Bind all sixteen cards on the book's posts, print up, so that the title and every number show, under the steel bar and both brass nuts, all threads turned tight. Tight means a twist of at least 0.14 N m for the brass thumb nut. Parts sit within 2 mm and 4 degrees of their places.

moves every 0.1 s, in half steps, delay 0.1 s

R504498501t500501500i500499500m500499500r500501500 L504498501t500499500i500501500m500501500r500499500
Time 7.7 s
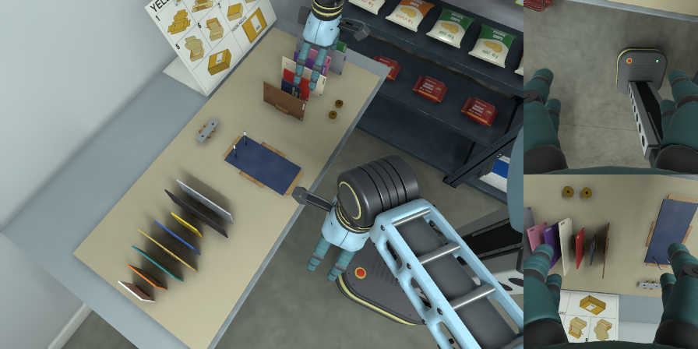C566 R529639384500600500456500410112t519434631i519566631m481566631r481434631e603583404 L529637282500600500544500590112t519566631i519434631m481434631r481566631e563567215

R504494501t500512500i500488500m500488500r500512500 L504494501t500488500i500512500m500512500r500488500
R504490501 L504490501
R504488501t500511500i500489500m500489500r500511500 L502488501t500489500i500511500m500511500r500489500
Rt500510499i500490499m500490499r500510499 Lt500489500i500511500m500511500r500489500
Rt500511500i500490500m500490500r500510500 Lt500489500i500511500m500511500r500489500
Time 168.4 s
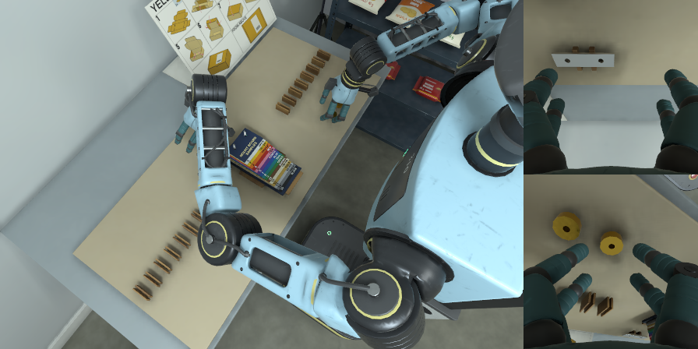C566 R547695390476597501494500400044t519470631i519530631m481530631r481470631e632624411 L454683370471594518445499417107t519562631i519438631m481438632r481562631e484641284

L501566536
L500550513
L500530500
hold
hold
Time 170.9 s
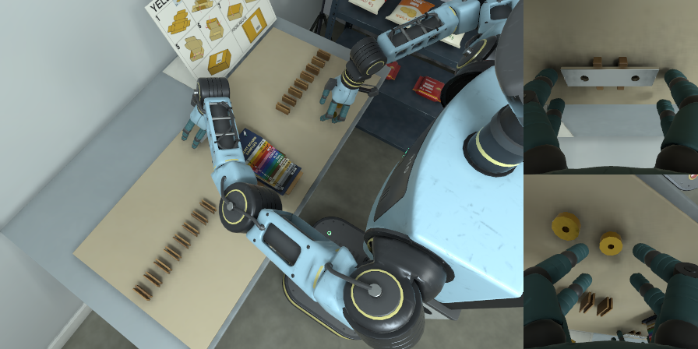C566 R547695390476597501494500400044t519470631i519530631m481530631r481470631e632624411 L453698379471594519444500417107t519562631i519438631m481438632r481562631e492640295

R499520496t500513500i500488500m500488500r500512500 Lt500489500i500511500r500489500
Rt500506500i500495500m500495500r500506500 Lt500489499i500511499m500509499r500489499
Rt500500499m500495500r500505500 Lt500502500i500499500m500510499r500489500
Rt500506497i500492497m500493497r500507497 Lm500510499r500488500
Rt500512495i500483494m500485494r500515494 Lm500511500r500488500
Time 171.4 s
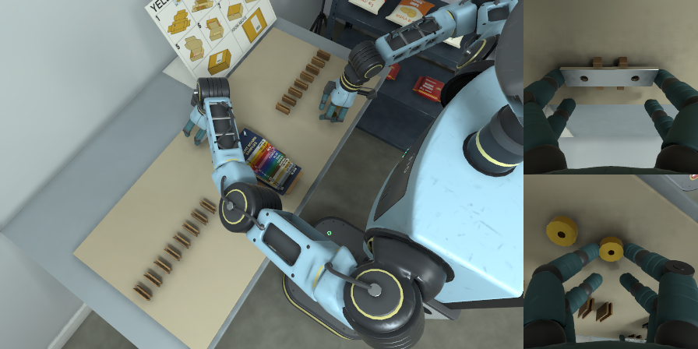C566 R547698390476597501494500400022t519482632i519520631m481518631r481483631e631626410 L453698379471594519444500417086t519550631i519447630m481453631r481546631e492640295

Rt500517494i500477490m500480490r500520490 Lm500512500r500488500
Rt500515494m500484492r500516492 Lm500512500r500488500
Rt500515494i500476490m500490495 Lm500512500r500488500
Lm500511500r500495500
Lm500505500r500495500
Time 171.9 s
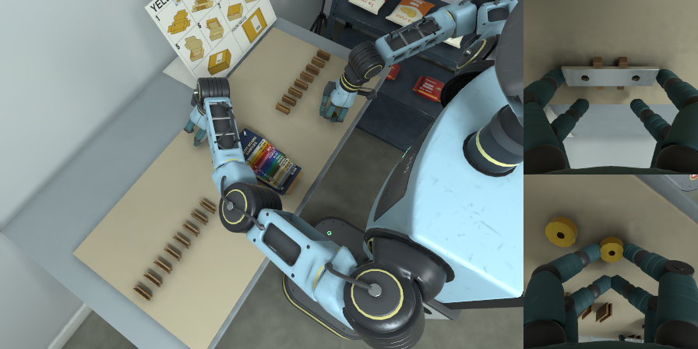C566 R547698390476597501494500400018t519484630i519518631m481506626r481494627e631626410 L453698379471594519444500417091t519553631i519447631m481469631r481529631e492640295

R501494496 Lm500505500r500496500
R501484498 Lt500494501i500509501m500507498r500491498
R498462499 L501494496t500496500i500505500m500503500r500498500
R491438503500498500500 L501484496t500489500i500511500
R466422517500492500500 L501462496t500496501i500507501m500506499r500494499
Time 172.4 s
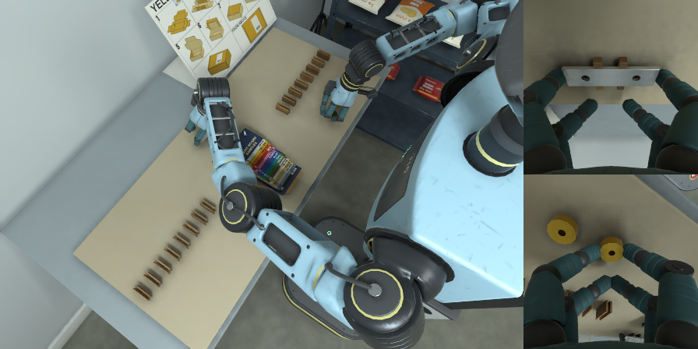C566 R547695390476597501494500400018t519484630i519518631m481506626r481494627e631624411 L453697379471594519444499417086t519551631i519449631m481478630r481521631e492640295

R436418533500484500500 L501438496t500490501i500518501m500515495r500484495
R408422549500476500500 L501408498t500485501i500528500m500522492r500477491
R390426558500472500500 L504388495t500484500i500526500m500517493r500482492
R386430559500470500500 L519382485t500481499i500528498m500512495r500488495
R388434558502472501500 L543394469r500493497
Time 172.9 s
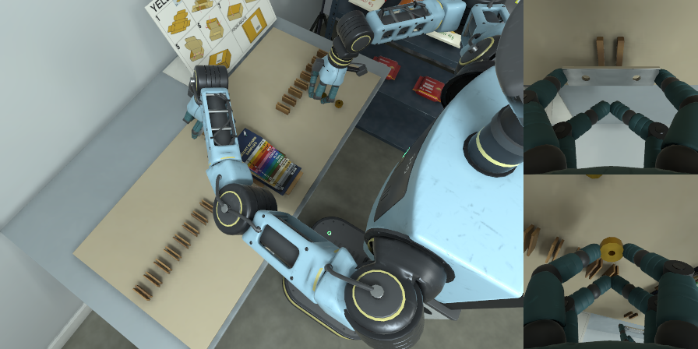C566 R532681398476597498506499400018t519484630i519518631m481506626r481494627e618635412 L454683379471594519444500417084t519550631i519450631m481493626r481505625e488636293

R401442549502476501500 L574426450t500482500e472512456
R419452538502480501500 L598460432
R447468523502486501500 L611486423
L609502425
L587520441
